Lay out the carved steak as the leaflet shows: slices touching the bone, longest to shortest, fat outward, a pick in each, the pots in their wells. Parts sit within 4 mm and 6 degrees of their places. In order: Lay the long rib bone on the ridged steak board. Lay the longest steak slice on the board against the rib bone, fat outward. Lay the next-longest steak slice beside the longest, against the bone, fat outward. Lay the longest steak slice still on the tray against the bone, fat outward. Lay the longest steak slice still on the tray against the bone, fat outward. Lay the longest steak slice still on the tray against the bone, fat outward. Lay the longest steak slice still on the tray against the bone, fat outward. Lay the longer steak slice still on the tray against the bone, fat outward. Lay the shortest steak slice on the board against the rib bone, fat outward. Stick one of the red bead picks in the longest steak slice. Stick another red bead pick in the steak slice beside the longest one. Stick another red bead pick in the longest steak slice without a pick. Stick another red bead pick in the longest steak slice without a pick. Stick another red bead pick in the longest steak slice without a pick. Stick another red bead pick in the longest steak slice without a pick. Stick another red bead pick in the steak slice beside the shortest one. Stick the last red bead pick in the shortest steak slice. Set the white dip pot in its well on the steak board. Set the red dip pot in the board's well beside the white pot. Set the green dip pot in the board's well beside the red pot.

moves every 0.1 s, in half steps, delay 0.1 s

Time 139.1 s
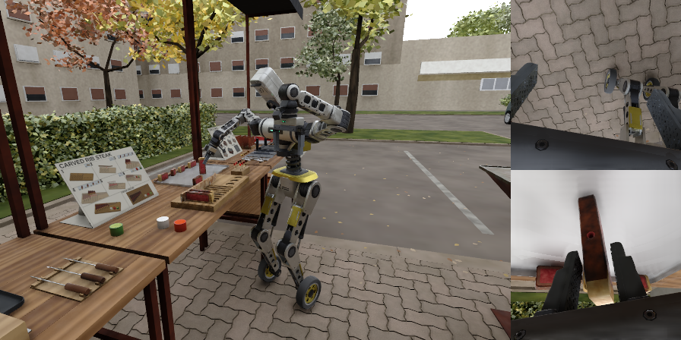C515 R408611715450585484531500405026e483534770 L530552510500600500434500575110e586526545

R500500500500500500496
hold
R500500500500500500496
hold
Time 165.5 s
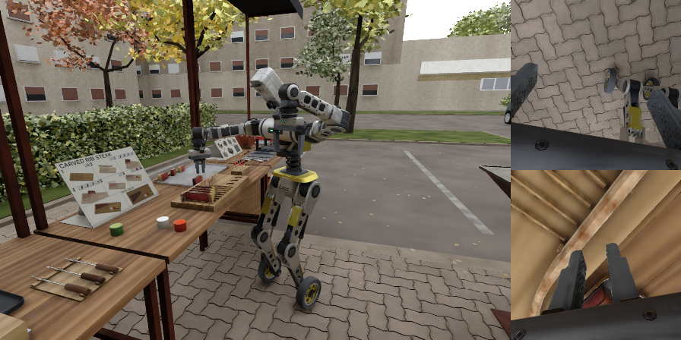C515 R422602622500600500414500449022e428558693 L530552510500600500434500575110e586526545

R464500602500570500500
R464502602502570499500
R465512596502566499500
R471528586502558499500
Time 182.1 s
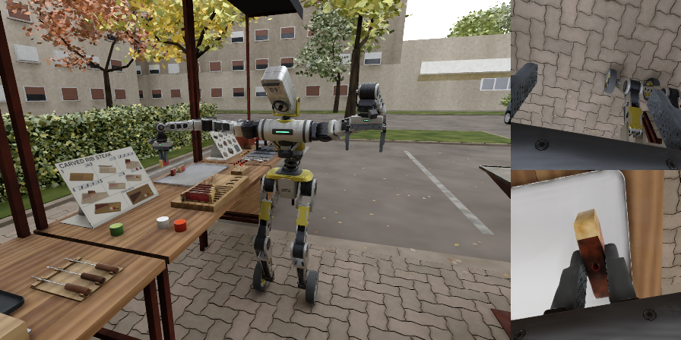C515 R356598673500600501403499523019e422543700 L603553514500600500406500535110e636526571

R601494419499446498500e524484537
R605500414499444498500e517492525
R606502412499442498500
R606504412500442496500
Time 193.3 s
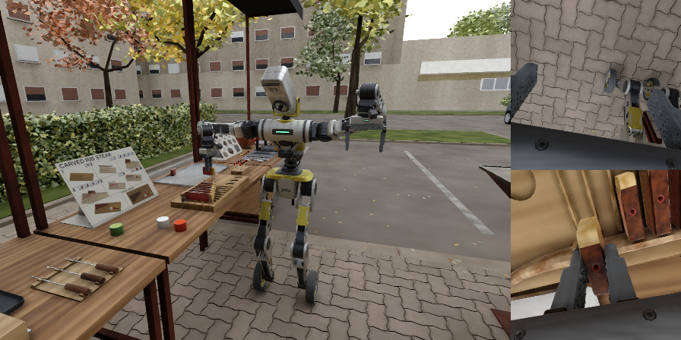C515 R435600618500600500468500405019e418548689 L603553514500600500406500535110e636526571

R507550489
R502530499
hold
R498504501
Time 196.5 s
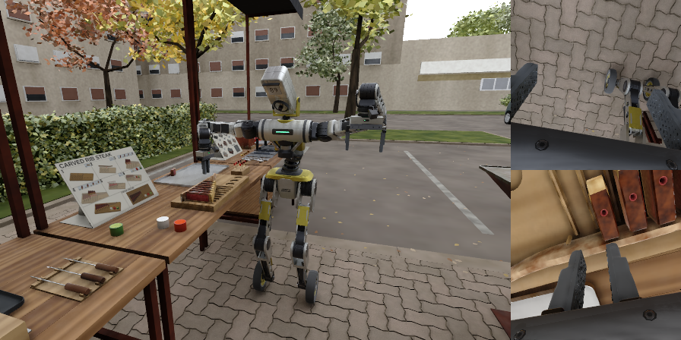C515 R428602623499600500459500409022e420544695 L603553514500600500406500535110e636526571

R420500597500540500500e554452578
R419500600500540500500
R419500600500540500500
R419500600502540499500
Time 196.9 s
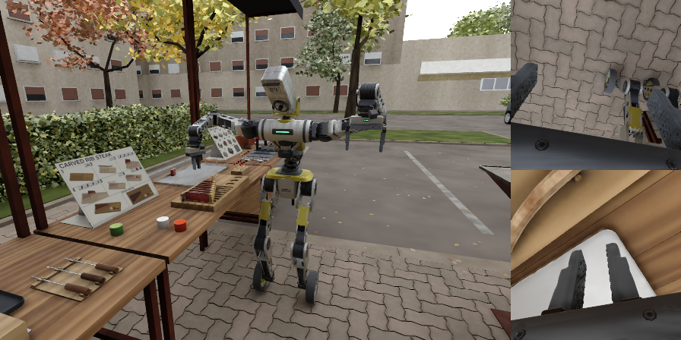C515 R410602644500600500434500425022e432533712 L603552514500600500406500535110e636526571

R418500598500540500500
R418500598501540502500e522496522
R419500600501540502500
R420500597500540500500
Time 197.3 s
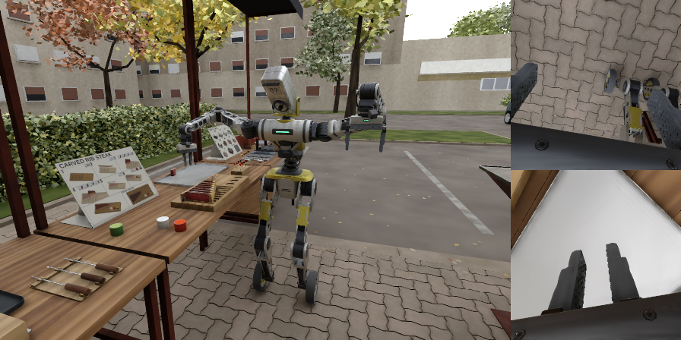C515 R393602666500600500414500449022e439529719 L603552514500600500406500535110e636526571

R420500597500540500500
R420500597501540502500
R420502597503540501500
R419504595502538499500e469532474
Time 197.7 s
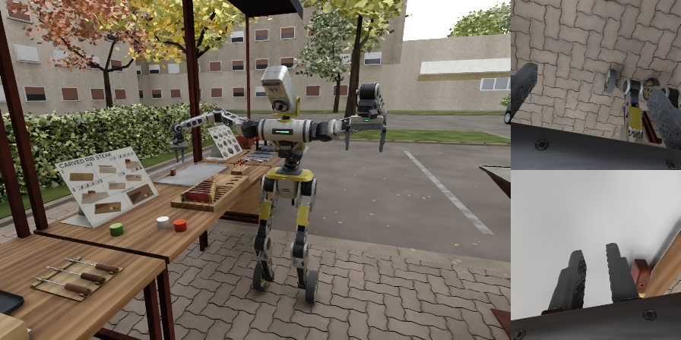C515 R375602688500600499403500477022e438530719 L603552514500600500406500535110e636526571

R429518582500534500500
R446534566501526502500
R466540540501516502500
R484536516501508502500
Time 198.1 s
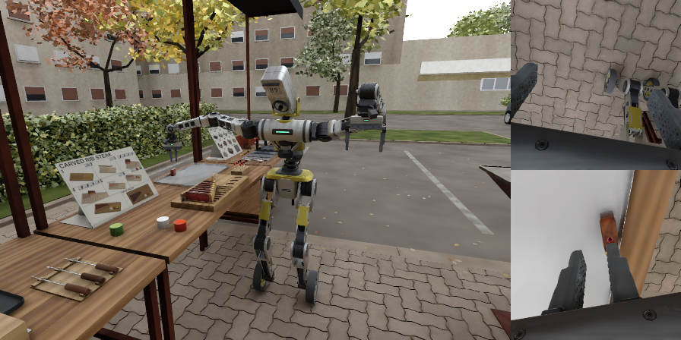C515 R361605706500600499400501502022e431537712 L603552514500600500406500535110e636526571

R494524501
R497510499
hold
hold
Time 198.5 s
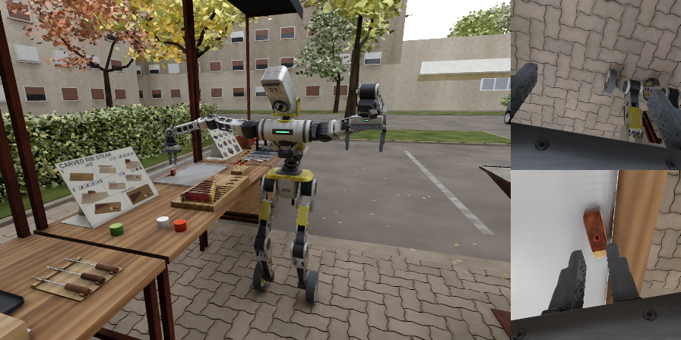C515 R358610708500600500400500506022e429540710 L603552514500600500406500535110e636526571

hold
hold
R498516497500500500512
R497534495
R497546495
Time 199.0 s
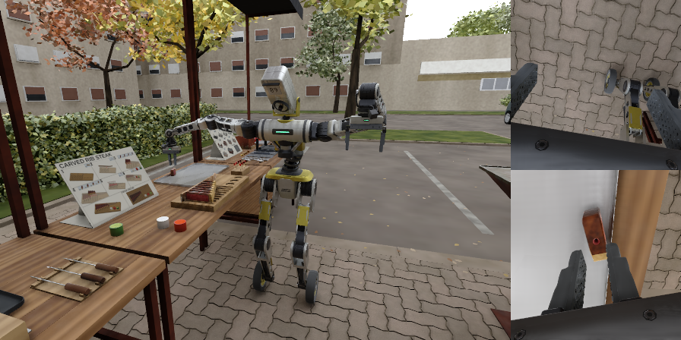C515 R358613708500600500400500505034e428540710 L603552514500600500406500535110e636526571

R499548498
R499542498
R500530500
R500516500
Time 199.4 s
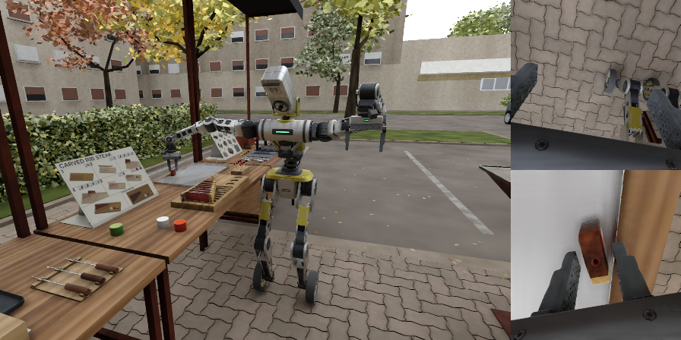C515 R358622707500600500400500506034e426544707 L603552514500600500406500535110e636526571

hold
hold
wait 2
R500500500500500500496
hold
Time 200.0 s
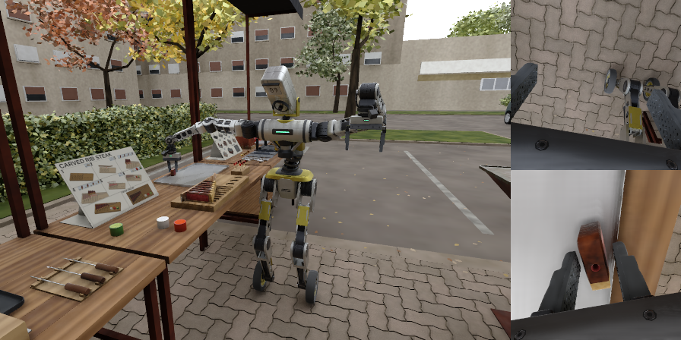C515 R358624707500600500400500505034e426544706 L603552514500600500406500535110e636526571

hold
R500500500500500500496
hold
R500500500500500500496
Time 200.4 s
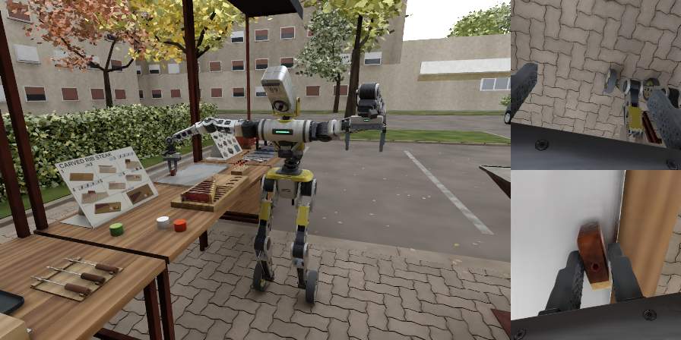C515 R358624707500600500400500506026e426544706 L603552514500600500406500535110e636526571

hold
R500500500500500500496
hold
R500500500500500500496
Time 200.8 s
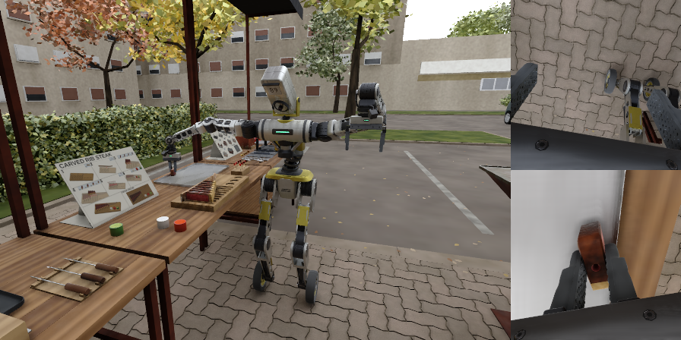C515 R358624707500600500400500506020e426544706 L603552514500600500406500535110e636526571

hold
R500500500500500500496
R500496500
R500480500
R500460500
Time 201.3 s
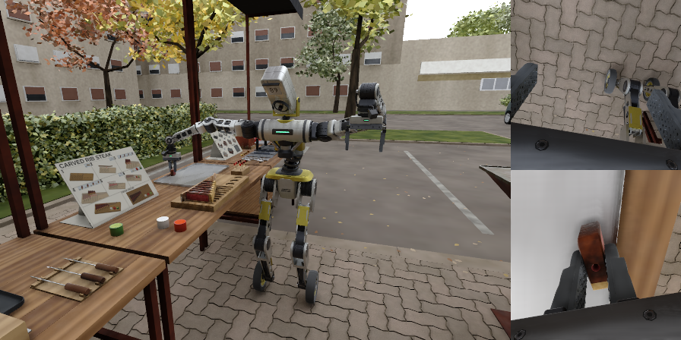C515 R358623707500600500400500505019e426544706 L603552514500600500406500535110e636526571

R500432500
R505412497499502498500
R520406482501512497500e528464528
R536414463502524499500
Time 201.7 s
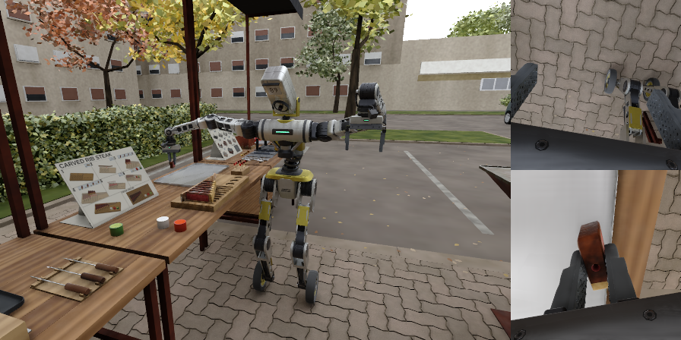C515 R358607707500600500400500507019e429539709 L603552514500600500406500535110e636526571

R558442437500538500500
R579472418500550500500
R591490406500558500500
R596498401497562499500e532468519
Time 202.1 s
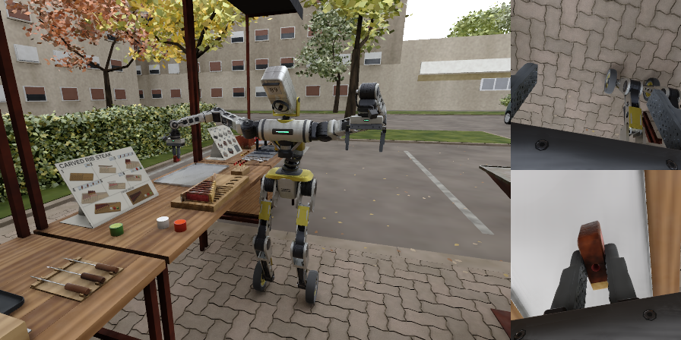C515 R372596692499600501407499537019e437529717 L603552514500600500406500535110e636526571

R596502399497564499500e521476509
R595502400499564498500e511478498
R596502399499562498500
R596502399497562499500
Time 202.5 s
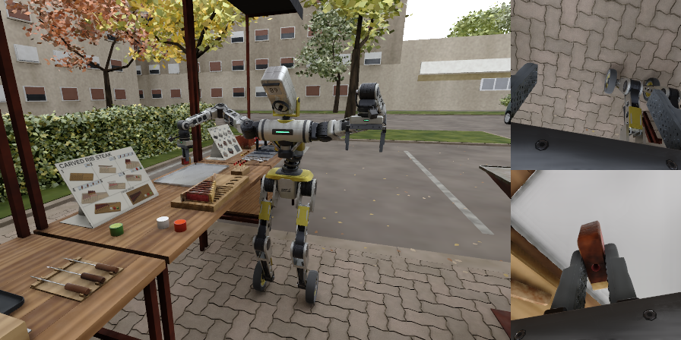C515 R393596670499600501434499575019e442523719 L603553514500600500406500535110e636527571

R597502400497562499500
R596502399499564498500e469502470
R596502399499564498500e457516460
R596502399499562498500e446528450
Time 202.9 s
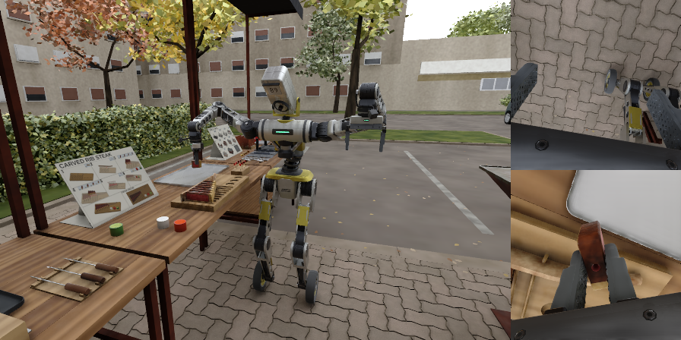C515 R413596649499600501475499597019e439520714 L603552514500600500406500535110e636526571

R596502399499562498500e434548437
R592506403499562498500e427578424
R572530424497550499500
R549556449498534501500
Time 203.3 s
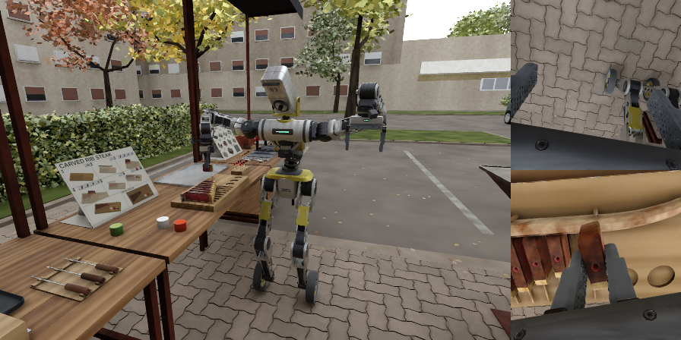C515 R433598628500600500518500598019e425530701 L603552514500600500406500535110e636526571

R526558473500518500500
R508546491
R500526500
hold
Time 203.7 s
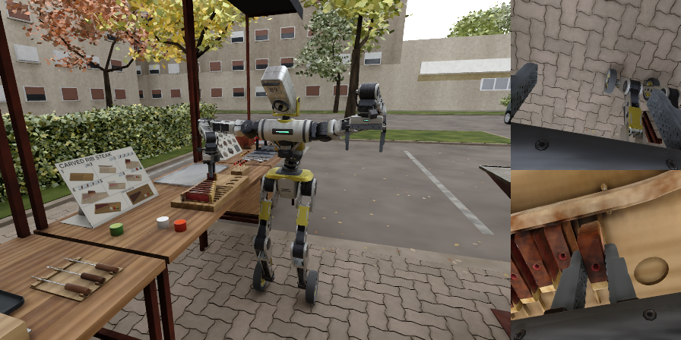C515 R438609623500600501530499596019e419544692 L603552514500600500406500535110e636526571

hold
hold
hold
R499512498
R500526496
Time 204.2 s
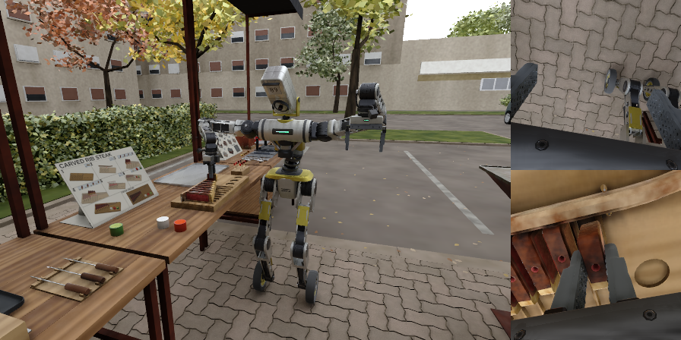C515 R438609623500600500529500596019e419543692 L603552514500600500406500535110e636526571

R499528494
R497522495
R498518497
R497516499
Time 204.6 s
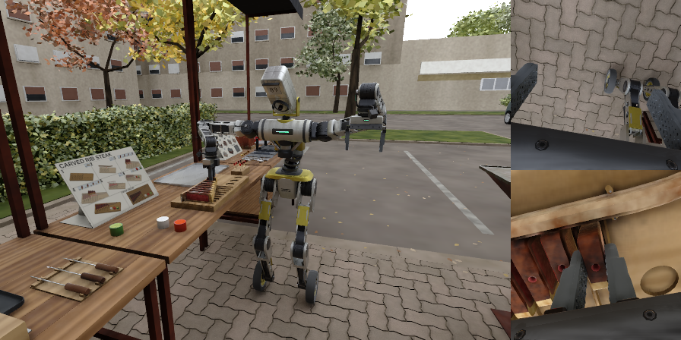C515 R437614622500600501529500596019e419546690 L603552514500600500406500535110e636526571

R496512500
R494508501
hold
hold
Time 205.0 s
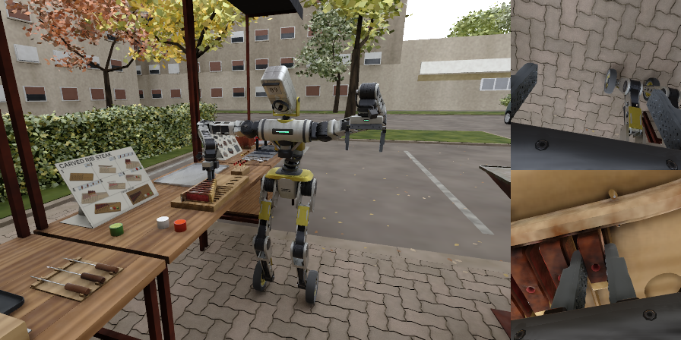C515 R437617622500600500529500596019e419547690 L603552514500600500406500535110e636526571

hold
R500502500500500500510
R500502500500500500503
R499494498
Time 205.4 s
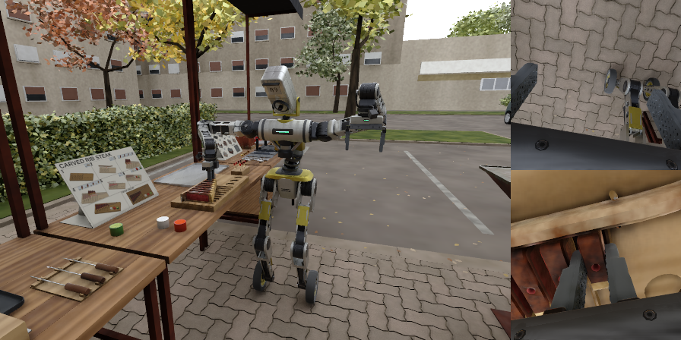C515 R436617622500600500529500596029e419547690 L603552514500600500406500535110e636526571

R500482500
R500466500
R500452500
R500450500
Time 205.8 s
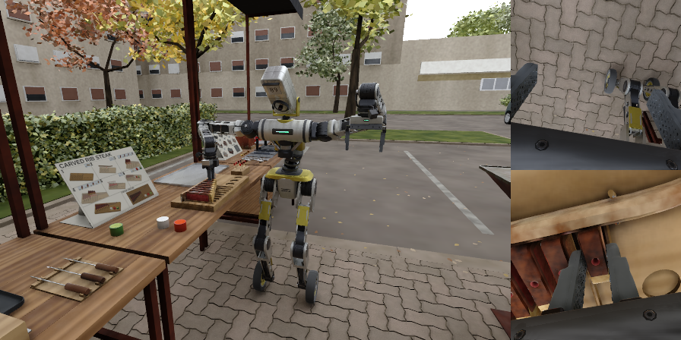C515 R436613622500600500529500596022e419546691 L603552514500600500406500535110e636526571

R500462500
R500478500
hold
R500498500
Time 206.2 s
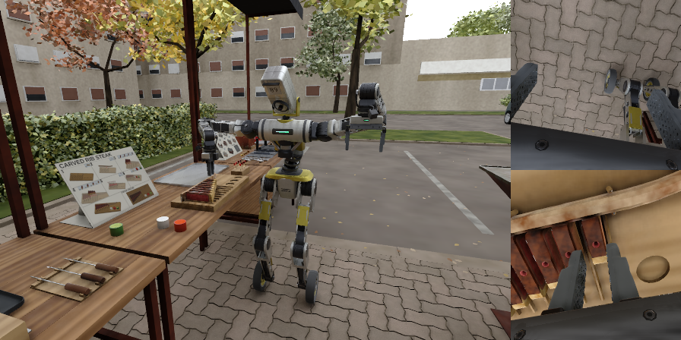C515 R436605622500600500529500596022e419543692 L603552514500600500406500535110e636526571

hold
hold
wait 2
B506500501
B517500504
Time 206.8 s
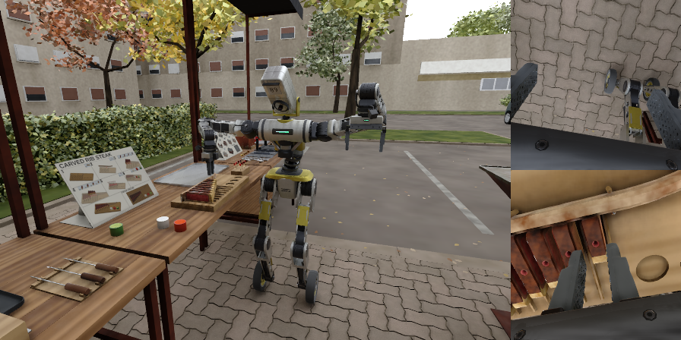C515 R436605622500600500529500596022e419543692 L603552514500600500406500535110e636526571

B529500507
B540500509
B549501511
B557501513
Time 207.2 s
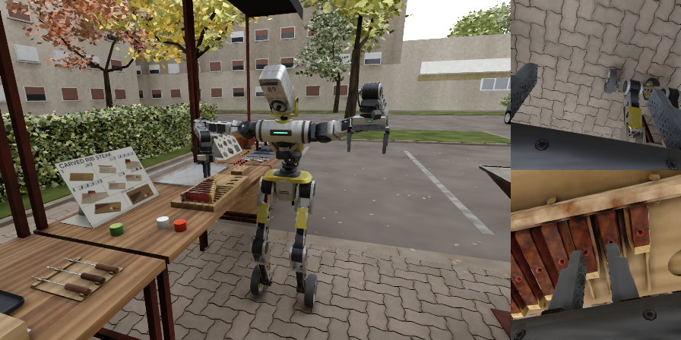C515 R432605607500600500527500596022e415543679 L601552502500600500406500533110e634526562

B562501514
B565501514
B565501515
B563501515
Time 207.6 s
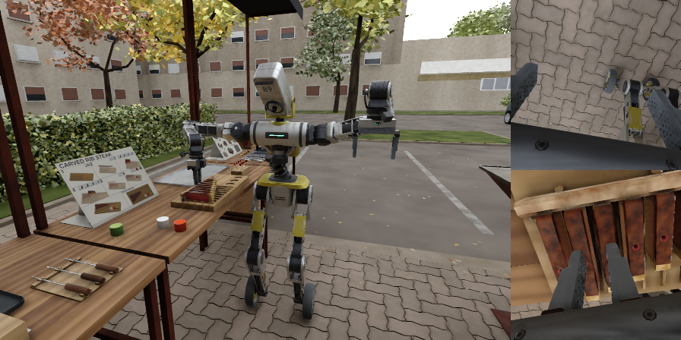C515 R426605576500600500523500597022e405543649 L599552479500600500404500529110e629526541

B559501514
B554500512
B546500510
B536500508
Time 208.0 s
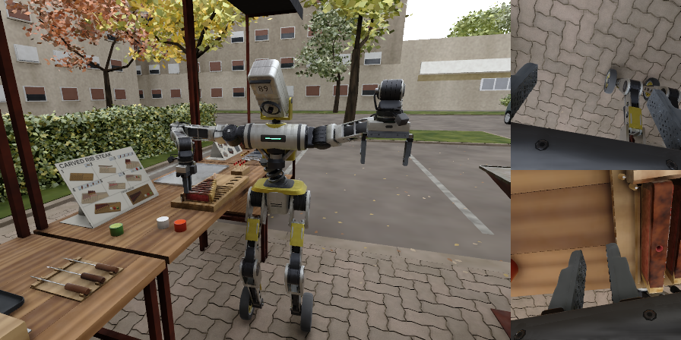C515 R421605548500600500519500598022e397543618 L597553457500600500403500525110e625526520

B525500506
B513500503
B503500499
B499500493
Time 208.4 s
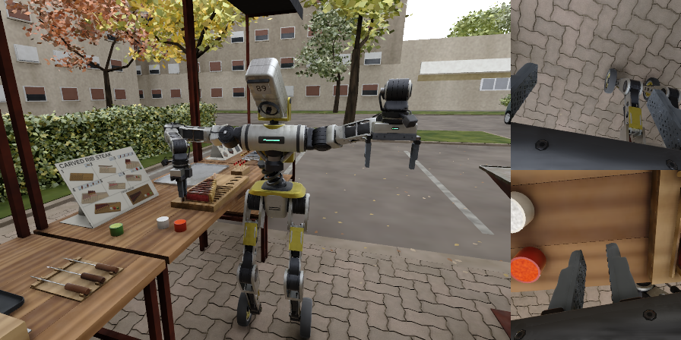C515 R419605537500600501518499598022e394544605 L597553449500600500403500524110e624526510

B499500485
B501500476
R498500501 B501500469
L497500499 B501500462
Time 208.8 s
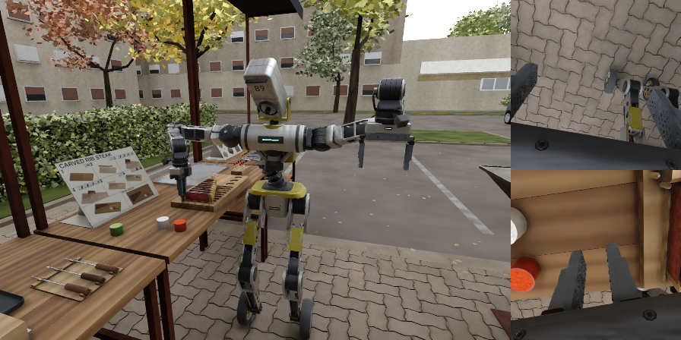C515 R417605543500600500523500597022e395543610 L590553446500600500404500529110e620526507

B500500454
B500500447
B500500442
B500500436
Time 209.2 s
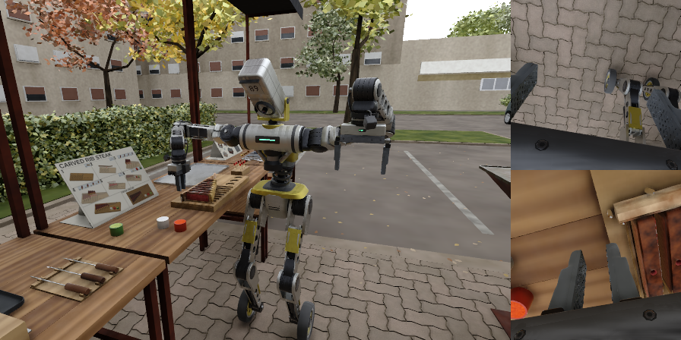C515 R411605560500600500537500593022e399543628 L568553438500600500410500543110e608526494

L497500499 B500500431
B500500427
R499500503 B500500424
B500500421
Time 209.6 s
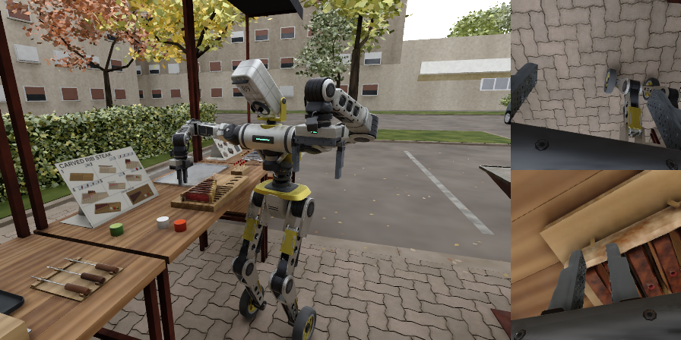C515 R408605584500600500556500583022e410543652 L535553432500600500421500561110e587526479

B500500418
B500500417
B500500417
B500500417
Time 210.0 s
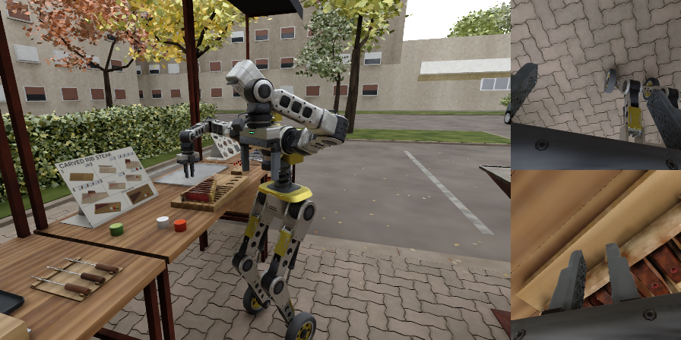C515 R410605613500600500574500567022e429542678 L497553434500600500438500578110e559526466

B500501418
B500501420
B501500423
B501500427
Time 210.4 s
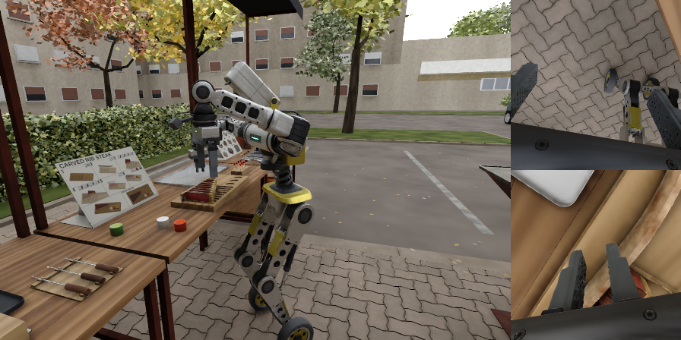C515 R420605639500600500588500547022e455542698 L460553445500600500459500591110e528526461

B500500431
B500500435
B500500441
R499500498 B500500447
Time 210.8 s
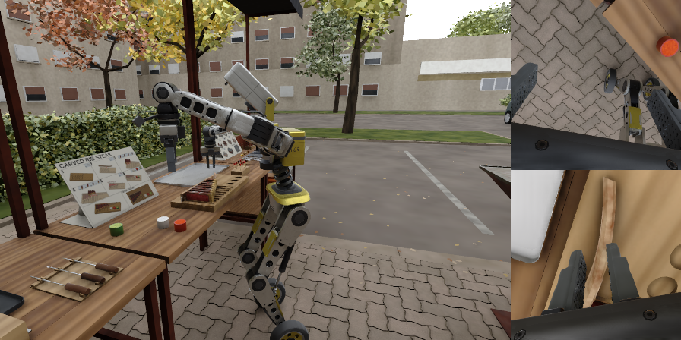C515 R433605659500600500596500528022e479542710 L432552461500600500478500598110e501526463

L502500499 B500500454
B500500461
L501500497 B500500468
B500500475
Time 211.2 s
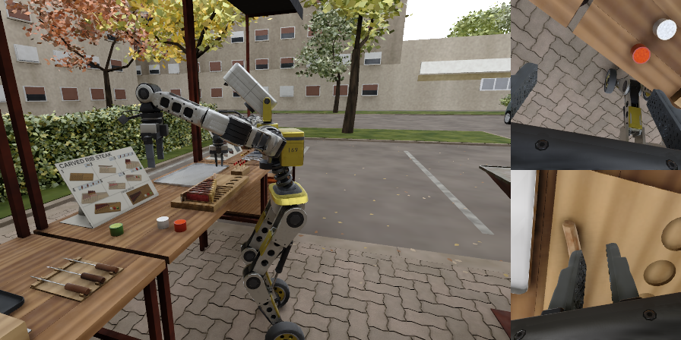C515 R443605671500600500599500515022e497543716 L416552474500600500492500600110e484526468

R499500498 B500500483
L502500499 B500500492
hold
hold
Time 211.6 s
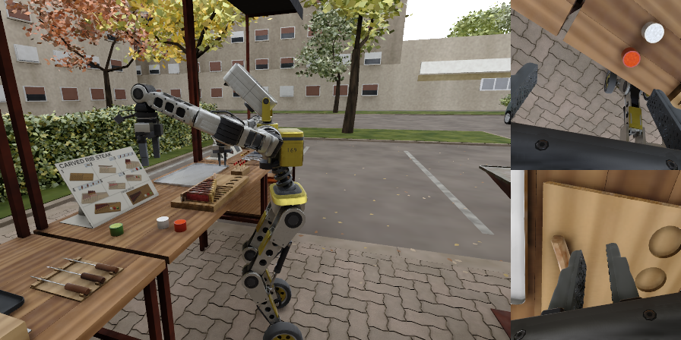C515 R446605674500600500599500510022e504543717 L412552478500600500496500600110e477526470

hold
L500500500
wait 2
R505486504500494500500
R511472512500484500500
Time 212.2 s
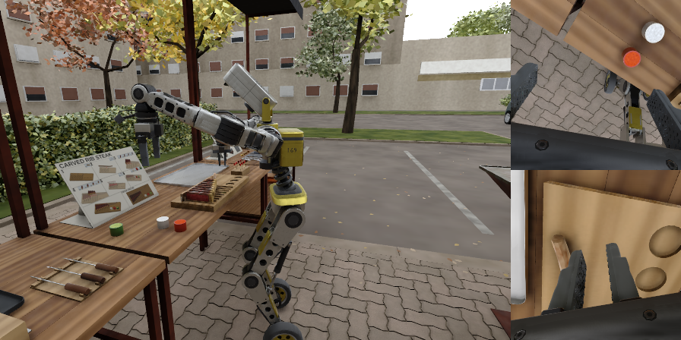C515 R446604674500600500599500511022e504543717 L412552478500600500496500600110e477526470

R529470527500464500500
R545478543500444500500
R553488553500434500500
R554496554499432498500
